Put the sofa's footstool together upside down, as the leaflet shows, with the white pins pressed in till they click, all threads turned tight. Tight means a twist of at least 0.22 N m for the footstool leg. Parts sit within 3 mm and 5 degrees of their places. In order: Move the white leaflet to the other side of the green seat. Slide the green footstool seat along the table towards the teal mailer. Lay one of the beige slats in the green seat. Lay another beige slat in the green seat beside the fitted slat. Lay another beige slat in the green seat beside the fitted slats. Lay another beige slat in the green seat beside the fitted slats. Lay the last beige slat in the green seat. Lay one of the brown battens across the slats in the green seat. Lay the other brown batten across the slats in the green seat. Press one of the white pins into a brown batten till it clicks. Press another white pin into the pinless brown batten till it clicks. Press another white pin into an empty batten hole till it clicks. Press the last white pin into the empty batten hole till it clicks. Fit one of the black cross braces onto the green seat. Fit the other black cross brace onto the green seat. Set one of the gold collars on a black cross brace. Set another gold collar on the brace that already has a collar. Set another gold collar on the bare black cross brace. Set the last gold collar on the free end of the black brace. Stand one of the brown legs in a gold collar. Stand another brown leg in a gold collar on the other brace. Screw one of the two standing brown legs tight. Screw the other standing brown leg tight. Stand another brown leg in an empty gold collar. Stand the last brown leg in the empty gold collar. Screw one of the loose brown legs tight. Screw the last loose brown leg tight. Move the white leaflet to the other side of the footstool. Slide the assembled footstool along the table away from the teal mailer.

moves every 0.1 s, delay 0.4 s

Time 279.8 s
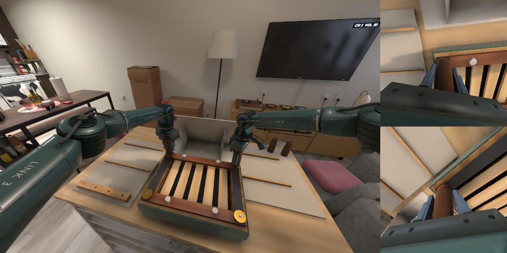C531 R559612357502600499437500422045e597530299 L475611376500600501585500448035e441543310

R500500500500442500500
R500500500500443500500
R500500500500443501500
R501500500500443501500
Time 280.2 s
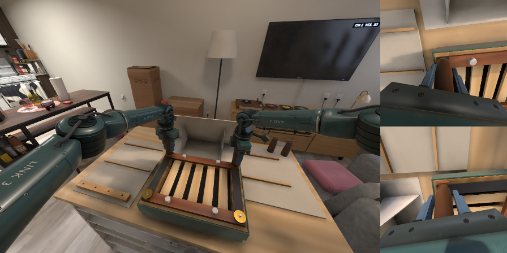C531 R559611357502600499503499400045e598532299 L475611376500600501585500448035e441543310

R500500500500442501500
R500500500500442500500
R500500499500443500500e500502501
R500500499499443501500
